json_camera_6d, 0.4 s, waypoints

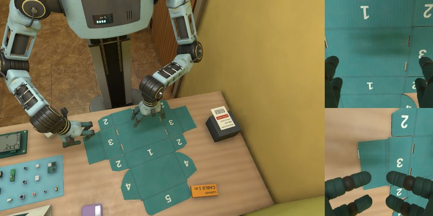R -318 121 843, 19 40 90, 91 -41 -1, 17, tips 19 -17 109, 19 17 109, -19 17 109, -19 -17 109. L -60 40 904, -11 50 86, 93 -26 27, 112, tips 19 66 131, 19 -66 131, -19 -66 131, -19 66 131. Base. Camera 915, 11 -50 -86
{"right": {"position": [-0.318, 0.121, 0.843], "rotation": [-0.362, -0.822, 0.441, 0.913, -0.408, -0.013], "gripper": 0.017, "thumb": [0.019, -0.017, 0.109], "index": [0.019, 0.017, 0.109], "middle": [-0.019, 0.017, 0.109], "ring": [-0.019, -0.017, 0.109]}, "left": {"position": [-0.060, 0.040, 0.904], "rotation": [-0.355, -0.824, 0.441, 0.929, -0.258, 0.266], "gripper": 0.112, "thumb": [0.019, 0.066, 0.131], "index": [0.019, -0.066, 0.131], "middle": [-0.019, -0.066, 0.131], "ring": [-0.019, 0.066, 0.131]}, "base": [0.000, 0.000, 0.000]}

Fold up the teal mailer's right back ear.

{"right": {"position": [-0.318, 0.118, 0.843], "rotation": [-0.362, -0.820, 0.443, 0.913, -0.409, -0.012], "gripper": 0.018, "thumb": [0.019, -0.016, 0.109], "index": [0.019, 0.017, 0.108], "middle": [-0.019, 0.017, 0.108], "ring": [-0.019, -0.017, 0.108]}, "left": {"position": [-0.060, 0.037, 0.905], "rotation": [-0.355, -0.824, 0.442, 0.929, -0.258, 0.266], "gripper": 0.112, "thumb": [0.019, 0.066, 0.131], "index": [0.019, -0.066, 0.131], "middle": [-0.019, -0.066, 0.131], "ring": [-0.019, 0.066, 0.131]}, "base": [0.009, -0.004, 0.022]}
